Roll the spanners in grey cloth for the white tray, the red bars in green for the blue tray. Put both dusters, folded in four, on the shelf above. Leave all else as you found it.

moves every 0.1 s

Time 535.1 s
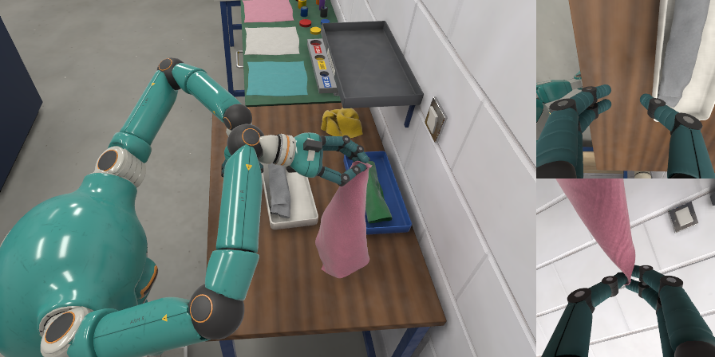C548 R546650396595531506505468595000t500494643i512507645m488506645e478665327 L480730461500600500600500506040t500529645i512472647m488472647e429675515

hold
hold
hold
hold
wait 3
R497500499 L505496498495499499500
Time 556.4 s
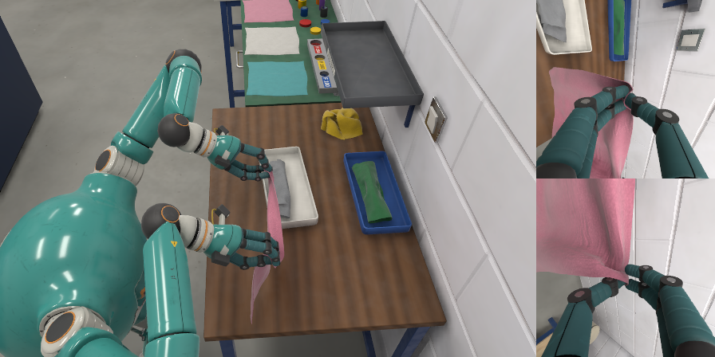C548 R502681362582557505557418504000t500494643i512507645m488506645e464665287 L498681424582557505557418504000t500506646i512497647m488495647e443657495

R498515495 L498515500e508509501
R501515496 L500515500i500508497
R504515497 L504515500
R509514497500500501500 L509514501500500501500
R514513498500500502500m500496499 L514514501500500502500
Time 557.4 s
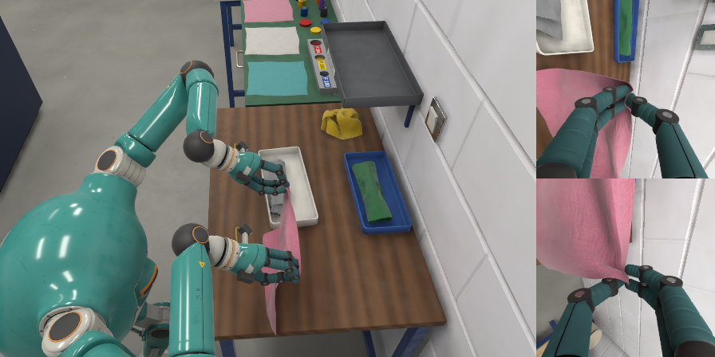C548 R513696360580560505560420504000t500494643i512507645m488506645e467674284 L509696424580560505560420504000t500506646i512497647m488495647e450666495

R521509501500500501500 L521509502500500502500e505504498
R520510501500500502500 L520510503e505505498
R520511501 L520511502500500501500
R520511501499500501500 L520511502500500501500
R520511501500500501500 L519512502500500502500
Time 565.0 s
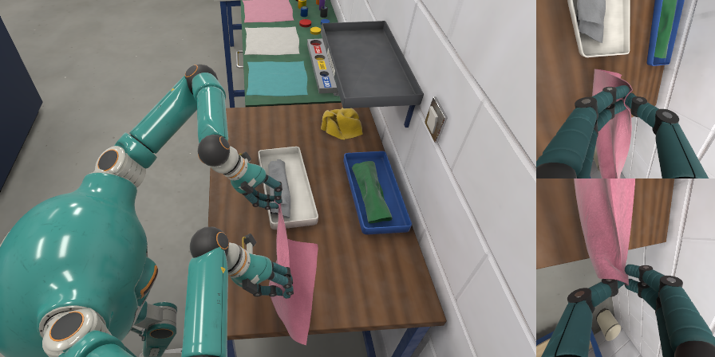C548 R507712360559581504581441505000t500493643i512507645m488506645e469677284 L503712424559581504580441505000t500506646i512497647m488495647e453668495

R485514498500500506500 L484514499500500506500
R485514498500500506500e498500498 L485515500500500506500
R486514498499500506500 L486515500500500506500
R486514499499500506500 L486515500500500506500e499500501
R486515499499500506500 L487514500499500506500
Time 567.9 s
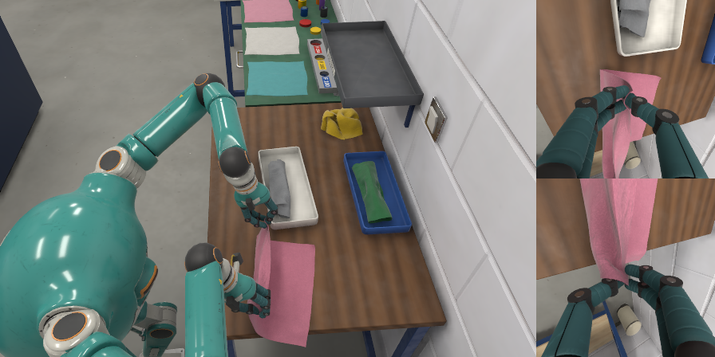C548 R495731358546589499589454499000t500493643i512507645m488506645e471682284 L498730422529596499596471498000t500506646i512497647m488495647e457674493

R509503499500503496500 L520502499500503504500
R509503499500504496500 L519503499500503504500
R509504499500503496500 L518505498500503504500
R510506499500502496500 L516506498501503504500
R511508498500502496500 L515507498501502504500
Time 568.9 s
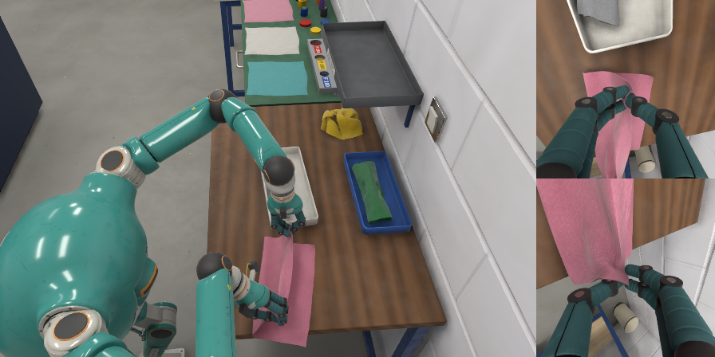C548 R506738356557582493581443491000t500493643i512507645m488506645e473687285 L515737419513599499599487489000t500506646i512497647m488495647e467681484

R509508499500502496500 L512510498500502504500
R509509498500502497500 L512510498501502504500
R509509498500502498500 L511510498501501504500
R509508498500501498500 L510510498500501503500
R508507499 L509509498500501503500
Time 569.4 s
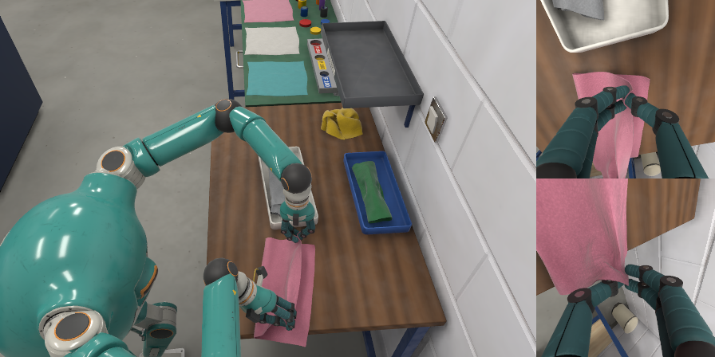C548 R511742355561579491578439489000t500494643i512507645m488506645e475690286 L520742418506600499599494486000t500506646i512497647m488495647e471685478

R507507499 L508508498500500503500
R507507498 L508508499501500503500
R507507498 L508509499501500503500
R507508499 L508509499501500503500
R507508499 L508509499500500504500
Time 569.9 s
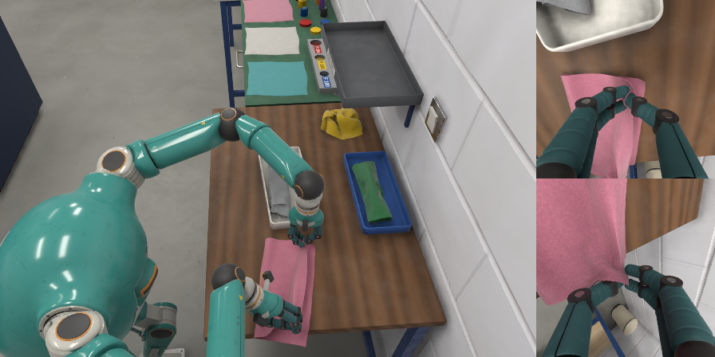C548 R515746355561579491578439489000t500494643i512507645m488506645e475693285 L525747418499600501599501486000t500506646i512497647m488495647e474688473

R506508499 L507509499500500504500
R505508499 L506509498501500503500
R503508499 L505508499
R501508500 L503508500
R499508500 L501508501
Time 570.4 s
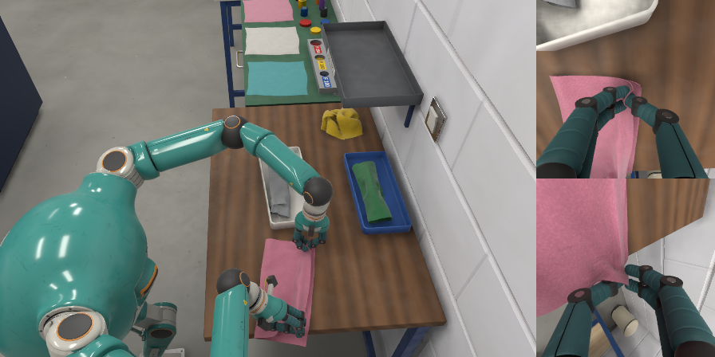C548 R517751354561579491578439489000t500494643i512507645m488506645e475695285 L527752417495600501599505486000t500506646i512497647m488495647e476691469

R498508500 L500508500
L500505500
R499502500
hold
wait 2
R501499500 L502501500t500490495
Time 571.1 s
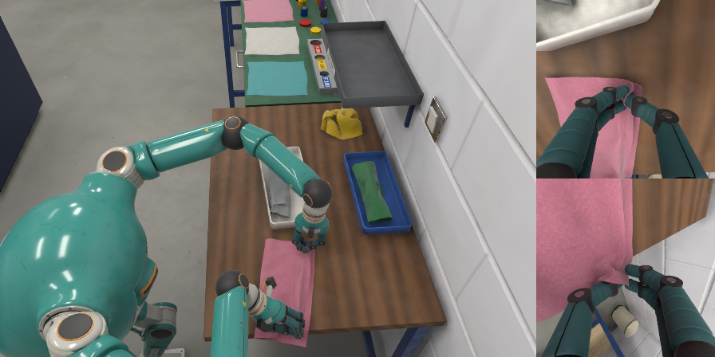C548 R516752354561579491578439489000t500494643i512507645m488506645e475697285 L527754417495600501599505486000t500506646i512497647m488495647e476692469

R502498500t500502499i500498499m500499499 L504501500t500493496i500505498m500505498
R503498500t500495501i500504501m500505501 L504501500t500503498i500494499m500495499
R503498499t500492502i500506501m500508501 L503501499t500502499i500496500m500497500
R503498499t500487502i500511501m500512501 L503500499t500511500i500487500m500488501
R503498500t500493501i500506501m500506501 L503500499t500506500i500493500m500494501
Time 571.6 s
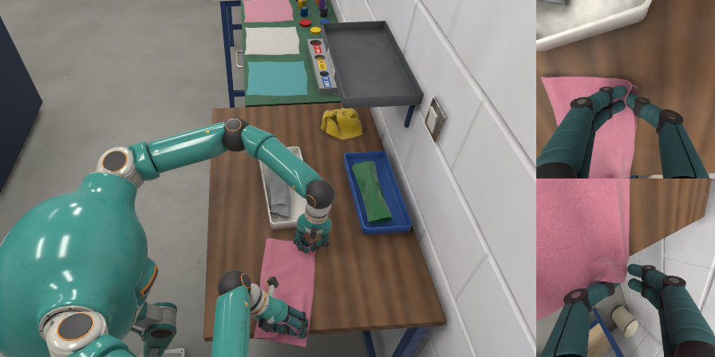C548 R518751354561579491578439489009t500486645i512513646m488512646e475696285 L529754417495600501599505486001t500510645i512492647m488491646e477693467

R503498500t500493501i500508501m500508501 Lt500512500i500488500m500489500
R502498500t500496500 L501500500m500492500
Rm500504500 L501500500t500506500
Lm500497500
hold
hold
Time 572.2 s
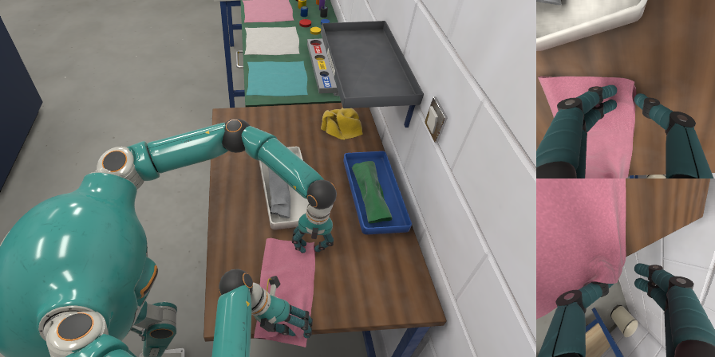C548 R519751354561579491578439489024t500479645i512520647m488520647e475696285 L529754417495600501599505486024t500521645i512480647m488480647e477693467

R500495500500500501500e499493499 L501494500m500499500
R500489500500500503500t500499500i500501499m500501500 L502489500t500501500i500499500e499492498
R501485500501500504500 L503486500m500499500
R501485500501500504500t500498500i500502500m500502500 L503485499t500502500i500498500m500498500
R500486501500500505500i500501500 L502486497500500501500
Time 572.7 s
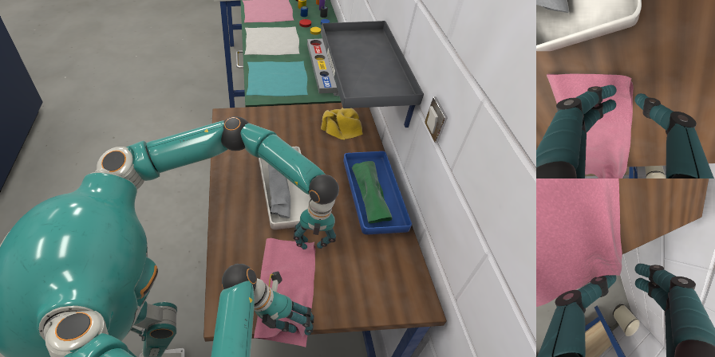C548 R519745354557582492581443489026t500478645i512521646m488521647e474692285 L530749417495600501599505486026t500522645i512479647m488479647e477690465

R498487502500499505500m500501500 L502486496m500499500
R496489505500494505500 L500489495499506500500
R494492507498489506500i500501500 L499492493499512500500
R492495510498485506500 L498494492499515500500
R491497511498484506500 L498496490499515500500
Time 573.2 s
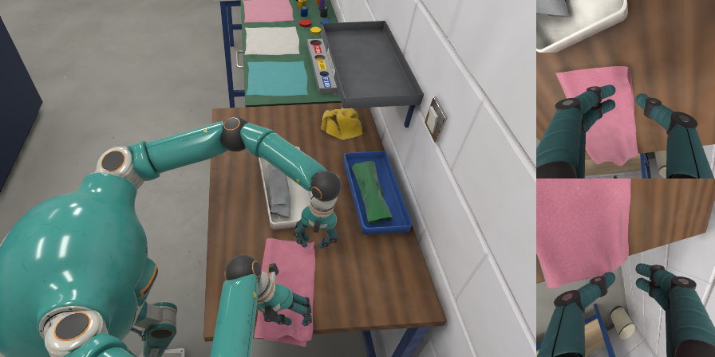C548 R516740357549587498587451502028t500477645i512522647m488522647e474689285 L530743413495600501596505472028t500523645i512478647m488478647e477688462

R491499511497484506500 L497497489499515500500
R491498512498483505500t500499500m500501500 L496497489499516500500t500501500i500499500m500499500
R491498512498483505500 L496497490499516500500
R490498511498484506500 L496497489499515500500
R490499512497484506500e502496504 L497497489499515500500
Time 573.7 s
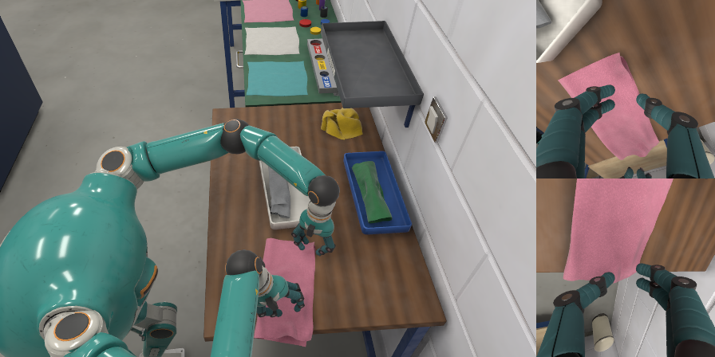C548 R511739364538592508587461531029t500476645i512522647m488523647e474688286 L529741408495600500584504445030t500524645i512477647m488477647e478687459

R491499512497484506500i500501500m500501500 L497497489499516500500
R491498511497484506500 L497497489499516500500
R490497512498484506500 L497496489499516500500
R490499512498484506500 L496496489499515500500
R491499512498483506500t500499500 L496496489499515500500t500501500i500499500m500499500
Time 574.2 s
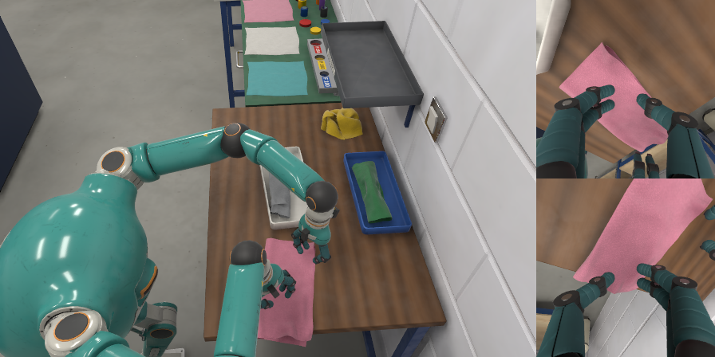C548 R505739371524596513577473558030t500476645i512523647m488524647e476688290 L527739402495600500564503423030t500524645i512477647m488477647e478687456

R491499512498483506500 L497497489499516500500
R492499512497484505500 L497498489499516500500
R493499513497484505500 L497499489499516500500
R493500513497484504500 L498500489499516500500
R494501513496485503500e507498518 L498500489500516501500
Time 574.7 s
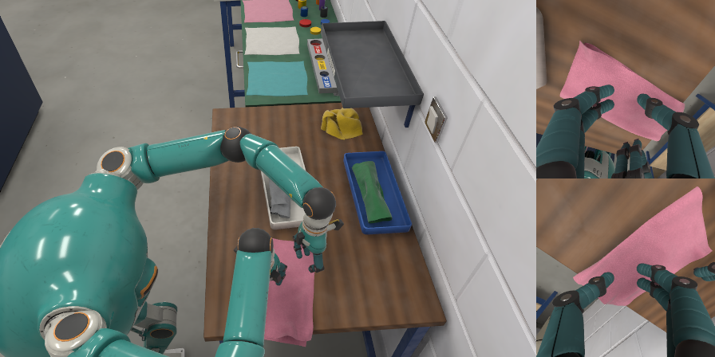C548 R500738378511599513557483580031t500475645i512523647m488524647e480689297 L525738396495600500538502408032t500525645i512476647m488476647e479688452

R496501513495485501500e507497520 L498501489500517500500
R497502513495484500500e507498521 L498502489500517500500
R497504513495484500500e507501521 L498503489500517500500
R497502514495485500500e506499521 L499502488500518500500
R497503514494485500500e506500522 L498503489500518500500
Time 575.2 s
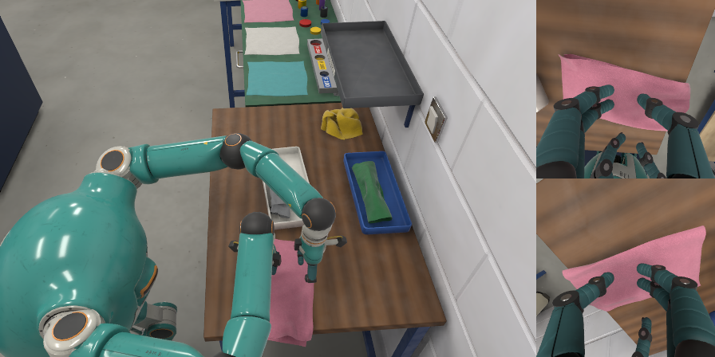C548 R498740385506600506531492595031t500475645i512523647m488524647e484688308 L524739390495600502506502400032t500525645i512476647m488476647e479688445

R497502513495486500500e505499521 L498502489500516500500
R497502511496487500500e504499517 L499502491500514500500
R499501507498492500500 L500502494500509500500
hold
L500500500
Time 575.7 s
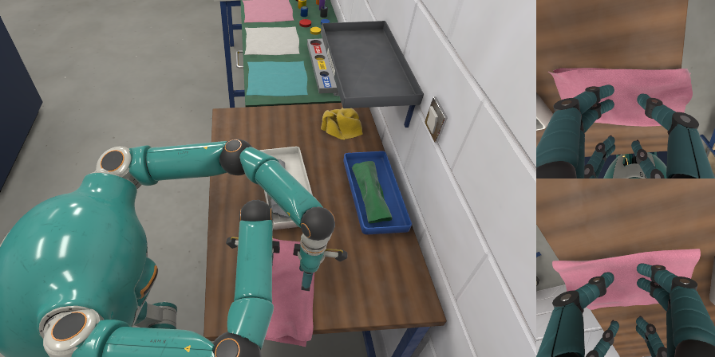C548 R497740389506600501514498599031t500475645i512523647m488524647e485688315 L524740386495600503486502401032t500525645i512476647m488476647e479689442

hold
R500501500i500501500m500501500 L500501500
R501506500 L500506501500499500500
R501511500500499500500t500499500 L501512501t500501500i500499500m500499500
R502516500500498501500 L502516502500499500500
R502518500i500501500 L502518501500498499500
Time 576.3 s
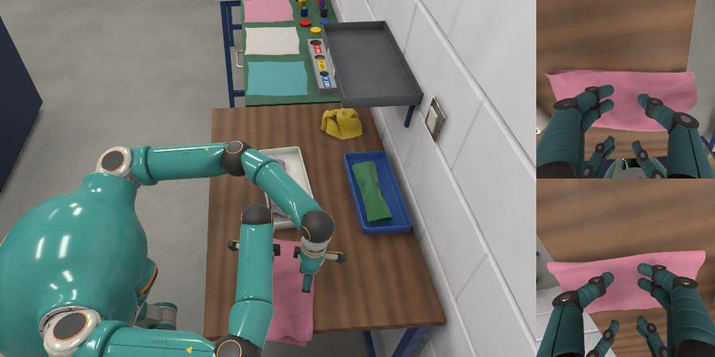C548 R498744389505600501512498599032t500475646i512524647m488524647e486690315 L524745386495600503487502401033t500525645i512476647m488476647e480691442

R503519499500499500500 L502519501
R502518500500498500500 L502518501500498500500
R501514500 L501514501
R501510500 L501510501
R501507500 L500507501
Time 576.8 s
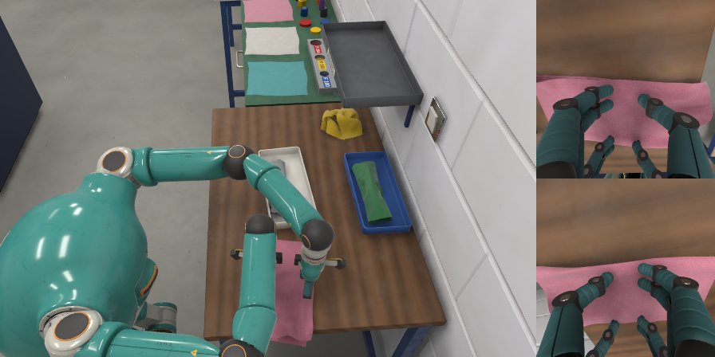C548 R499752389505600501511498599033t500474646i512525647m488524647e486695314 L525753387496600503490502401033t500526645i512475647m488475647e480695443

R500506500 L500506500
R500505500 L500506500
R500505500 L500505499
L500503500
hold
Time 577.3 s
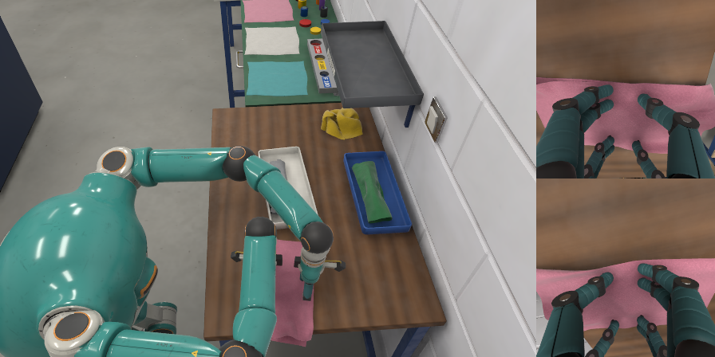C548 R499755389505600501510498599033t500474645i512525646m488524647e487696314 L525755387496600503490502401033t500526645i512475647m488475647e481697443

L500502500
hold
Rm500499500 Lm500501500
Rt500504499i500497500m500496499 L500503500t500496499i500503499m500504499
R500503500t500509498i500494499m500493498 Lt500492498i500507498m500507498
Rt500511497i500492498m500491498 Lt500489497i500509498m500509498
Rt500510497i500492498 Lm500507498
Rt500507498i500493499m500494499 Lt500493498i500506499m500506499
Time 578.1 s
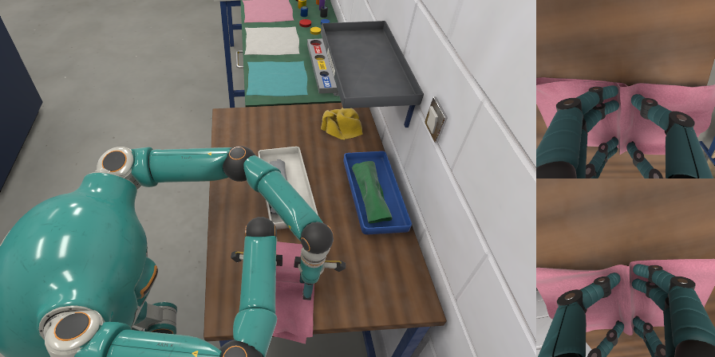C548 R499755389505600502511498599016t500484643i512518645m488516645e487697314 L525756387496600503490502401016t500516643i512482645m488484645e481697443

Rt500505499m500495499 Lt500495499i500506499m500505499
Ri500496500
Rt500503500i500496500m500496500 Lt500496500i500505500m500503500
Rt500503500i500496500m500497500 Lm500503500
Rt500503500m500497500 Lt500495499i500504500m500503500
Rt500504500i500496500m500497500 Li500505499m500504499
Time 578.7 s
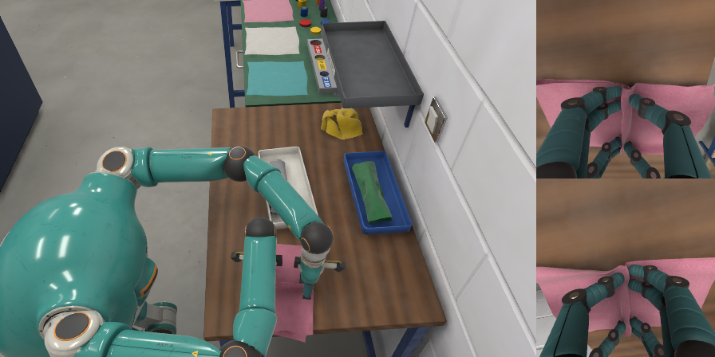C548 R499755389505600501511498599004t500490642i512512644m488510644e487697314 L525756387496600503490502401008t500513643i512487645m488488645e481697443

Rt500504499 Lt500494498m500504499
Rt500504499i500496500m500496500
Rt500505498i500496499m500496499 Lm500503499
Ri500495499 Li500503500
Rm500496499
hold
Rt500506498 Lt500494498
Li500504499m500503499
Lm500503500
Lt500495499i500503500
Rt500505498
Li500503500
Rm500497499 Lm500503499
Li500504499
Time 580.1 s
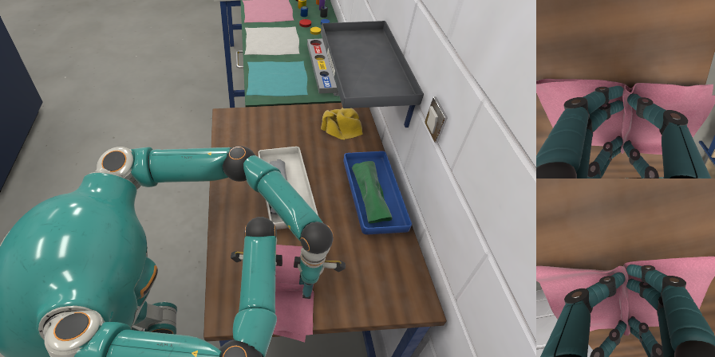C548 R499755389505600501511498599001t500491644i512509645m488508645e487697314 L525755387496600503489502401004t500511644i512490645m488491645e481697443

hold
hold
Rt500504499
hold
hold
Rt500505498
Li500503500
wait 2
R500497500t500506498i500495499m500495499 L501498501t500493497i500505499m500504499
R500493500m500495498 L501494501
R500489500t500507497i500495499 L500490500m500504499
R500488500m500494498 L500488500t500494498i500504499m500504499
R500488500i500494498 L500487500
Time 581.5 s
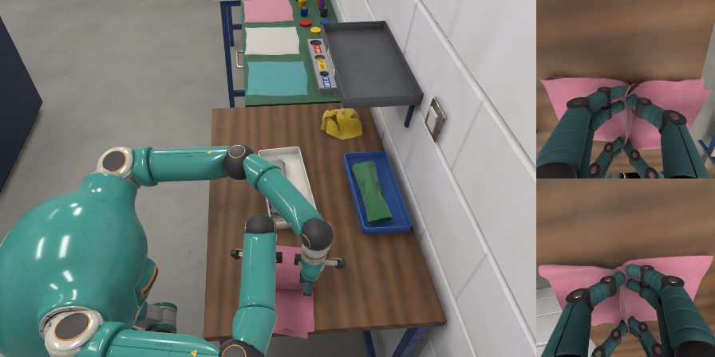C548 R499752389505600501510498599000t500491644i512509645m488507645e486695314 L525752387496600503489502401000t500509643i512492645m488493645e480695443

R500488500e499491502 L500488500i500504499
R501488500t500508497e499491502 L500488500t500493497m500505498
R501489500e499493501 L500488500i500505498
R500489500e499494500 L500488500
R500488500m500494498e499493502 L500488500
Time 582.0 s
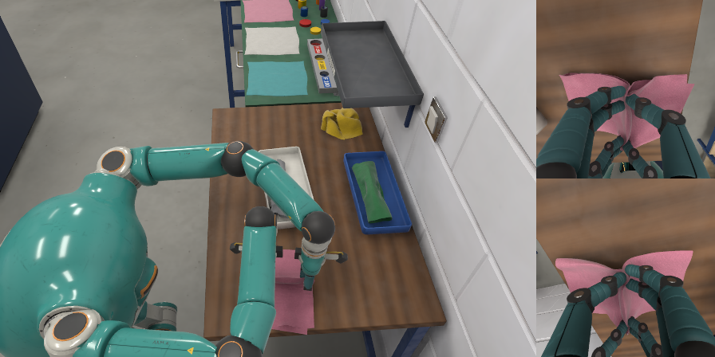C548 R499745389505600501510498599000t500493644i512507645m488507646e486690315 L525745387496600503490502401000t500509644i512492645m488493645e480691443

R500489500 L500489500
R500488500 L501488500
R500489500i500494498 L500490500
R500490500 L500490500
R500494500 L500494500
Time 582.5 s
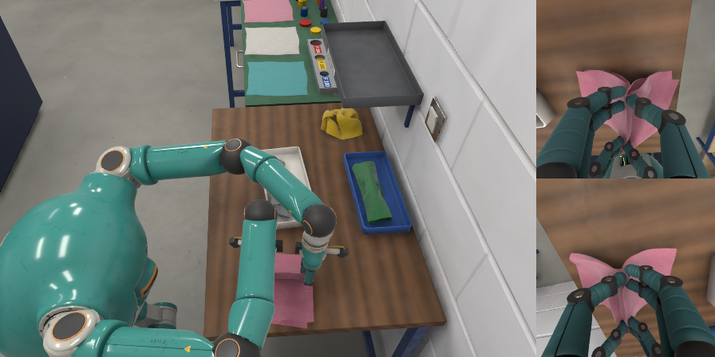C548 R499739389505600501510498599000t500492644i512507645m488507646e485688315 L525739387496600503490502401000t500509644i512492645m488493645e479688442

Rt500508497 L500498500
hold
hold
Rm500493497
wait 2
R500494500 L500494500
R500487500 L500487500499500500500
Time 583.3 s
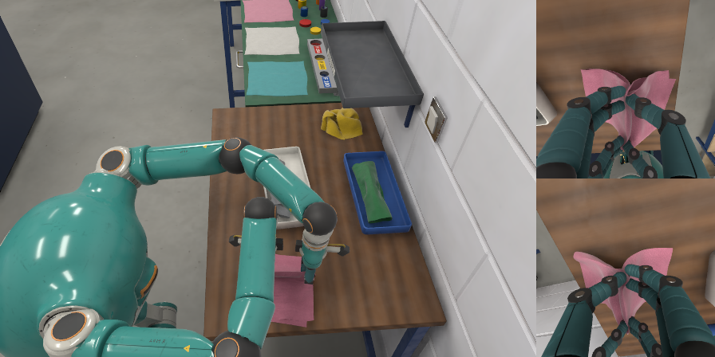C548 R499737389505600501510498599000t500493644i512507646m488507646e485687315 L525738387495600503490502401000t500509644i512492645m488493645e479688442

R500481500499500500500 L500480500
R500478500 L500478500
R500477501 L500477500
R500478500 L500478500
R500477500499500500500 L500478500499500500500
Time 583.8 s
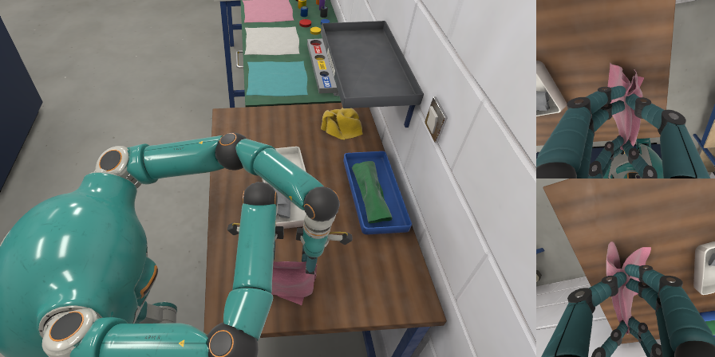C548 R499726389505600501510499599000t500493644i512507646m488507646e484682317 L525726387496600502490501401000t500509644i512492645m488493645e478682440

R500478500e496485505 L500478500
R500479500499499500500 L500479501500499500500
R500482498500497500500 L499482501500497500500
R500485497500492500500 L500485503500492500500
R500488495500488500500e496491496 L501488506500488500500
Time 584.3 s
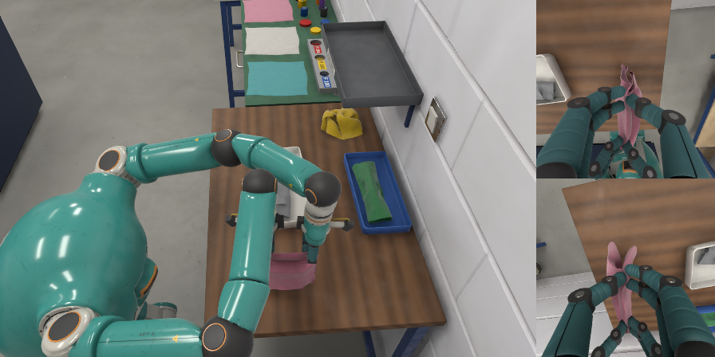C548 R499715388504600500502500600000t500493644i512507646m488507646e482676318 L525715388496600500498500400000t500509644i512492645m488493645e476677438

R500490494500486500500e494487494 L500489507500486500500
R500490494500485500500e495490494 L499489508500485500500
R501490494500485500500 L499490507500485500500
R502490494500485500500 L499490507500485500500
R502490494499485500500t500508496e496493496 L498490507500485500500
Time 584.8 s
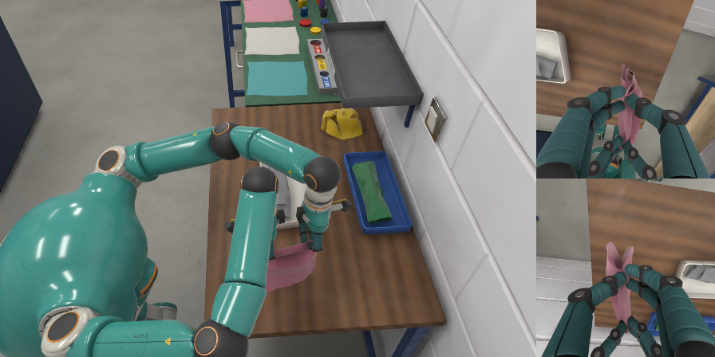C548 R499709385504600501474500597000t500493644i512507646m488507646e480672315 L524709392496600499525500403000t500509644i512492645m488493645e475674441

R502490494499485500500e494489495 L498489507500485500500
R502489494500486500500e495492494 L497489507500485500500
R503490494500486501500e498498496 L497490507500485500500
R503490495500485500500e498498498 L497491507500486500500e495489508
R503490495500485500500e496493498 L497491507500486500500e493485508
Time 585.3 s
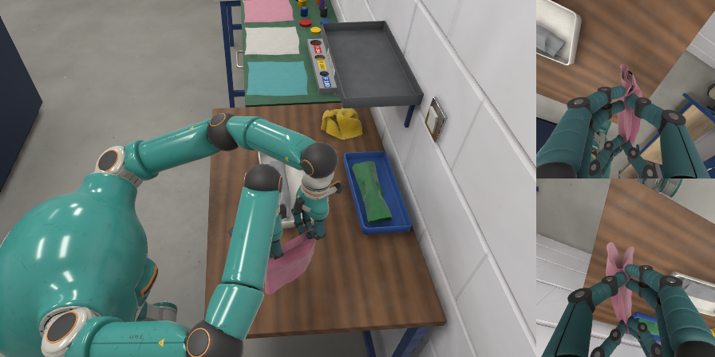C548 R501704382504600502449500586000t500493644i512507646m488507646e478669313 L523704395496600498551500414000t500509644i512492645m488493645e473670444

R503491495498486499500e494489498 L496491507499486499500
R503493496497486498500e495490501 L496492506497486497500
R504494497496486497500e495490502 L495494506496486497500
R505494497496487496500e494489501 L495494506496486497500
R504493497496487496500e495491502 L495494506496486496500
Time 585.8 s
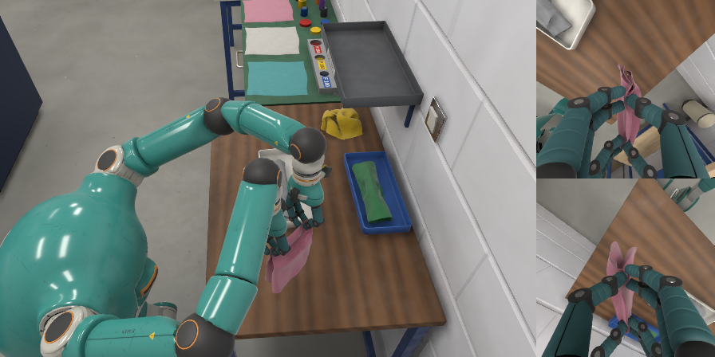C548 R503700380509600498428508569000t500493644i512507646m488507646e475663313 L521700399503600492572492431000t500509644i512492645m488493645e471665454

R504494497496486496500e497495501 L495494506496486496500
R504494497497486496500 L494493505496486496500
R505493498497486496500 L494493505497486496500
R505494498497486496500 L494494505498486496500
R505494498497486495500 L494494504498486496500
